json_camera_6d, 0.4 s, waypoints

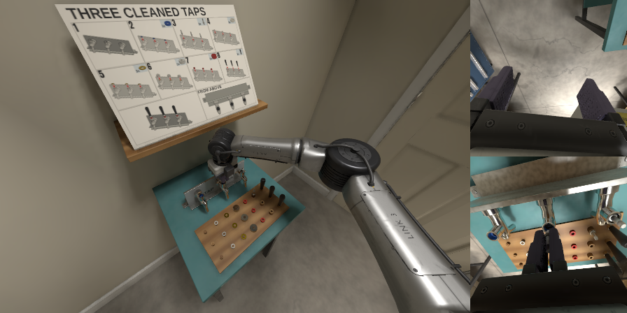R -46 78 609, -4 68 73, 80 -41 44, 7. L -398 186 165, 0 72 69, 95 -22 23, 94. Base. Head -19 44. Camera 1423, 0 -72 -69
{"right": {"position": [-0.046, 0.078, 0.609], "rotation": [-0.600, -0.601, 0.528, 0.799, -0.414, 0.437], "gripper": 0.007}, "left": {"position": [-0.398, 0.186, 0.165], "rotation": [-0.324, -0.657, 0.681, 0.946, -0.225, 0.234], "gripper": 0.094}, "base": [0.000, 0.000, 0.000], "head": [-0.329, 0.767]}

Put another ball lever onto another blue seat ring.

{"right": {"position": [-0.047, 0.090, 0.621], "rotation": [-0.602, -0.553, 0.577, 0.799, -0.417, 0.433], "gripper": 0.000}, "left": {"position": [-0.398, 0.186, 0.165], "rotation": [-0.324, -0.657, 0.681, 0.946, -0.225, 0.234], "gripper": 0.094}, "base": [0.000, 0.000, 0.000], "head": [-0.329, 0.767]}
